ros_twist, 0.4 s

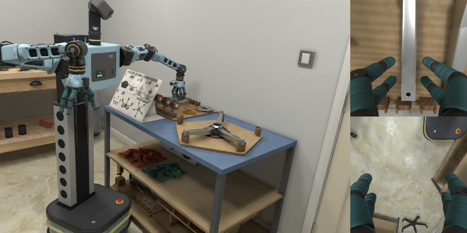R 323 -400 1045, 0 0 -100, 0 100 0, 112, tips 19 -66 131, 19 66 131, -19 66 131, -19 -66 131. L 196 751 835, 0 -1 -100, -92 40 -1, 42, tips 19 29 131, 19 -29 131, -19 -29 131, -19 29 131. Base. Camera 1156 -1230 1398, -42 85 -31, 88 46 7

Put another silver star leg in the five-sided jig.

right_twist: {linear: {x: 0.000, y: 0.001, z: 0.000}, angular: {x: 0.00, y: 0.00, z: 0.00}}
right_gripper: {position: 0.112}
right_thumb: {thumb_x: 0.000, thumb_y: 0.000, thumb_z: 0.000}
right_index: {index_x: 0.000, index_y: 0.000, index_z: 0.000}
right_middle: {middle_x: 0.000, middle_y: 0.000, middle_z: 0.000}
right_ring: {ring_x: 0.000, ring_y: 0.000, ring_z: 0.000}
left_twist: {linear: {x: 0.000, y: 0.001, z: -0.071}, angular: {x: 0.00, y: 0.00, z: 0.00}}
left_gripper: {position: 0.042}
left_thumb: {thumb_x: 0.000, thumb_y: 0.000, thumb_z: 0.000}
left_index: {index_x: 0.000, index_y: 0.000, index_z: 0.000}
left_middle: {middle_x: 0.000, middle_y: 0.000, middle_z: 0.000}
left_ring: {ring_x: 0.000, ring_y: 0.000, ring_z: 0.000}
cmd_vel: {linear: {x: 0.000, y: 0.000}, angular: {z: 0.000}}
